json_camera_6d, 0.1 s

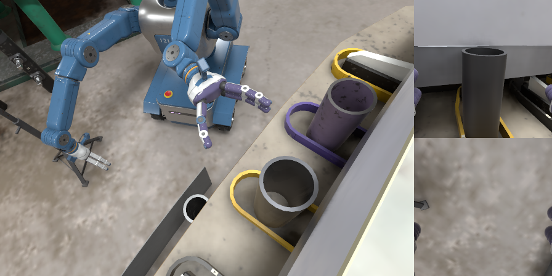R -509 104 1055, 13 45 88, 94 24 -26, 126, tips 0 -75 146, 12 74 147, -12 74 147. L 61 -33 494, 54 71 -45, -83 54 -14, 126, tips 0 75 145, 12 -74 147, -12 -74 147. Camera 1259, -13 -45 -88
{"right": {"position": [-0.509, 0.104, 1.055], "rotation": [0.328, -0.862, 0.387, 0.935, 0.240, -0.259], "gripper": 0.126, "thumb": [0.000, -0.075, 0.146], "index": [0.012, 0.074, 0.147], "middle": [-0.012, 0.074, 0.147]}, "left": {"position": [0.061, -0.033, 0.494], "rotation": [-0.142, -0.450, -0.882, -0.830, 0.539, -0.141], "gripper": 0.126, "thumb": [0.000, 0.075, 0.145], "index": [0.012, -0.074, 0.147], "middle": [-0.012, -0.074, 0.147]}}

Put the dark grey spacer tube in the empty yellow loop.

{"done": true}
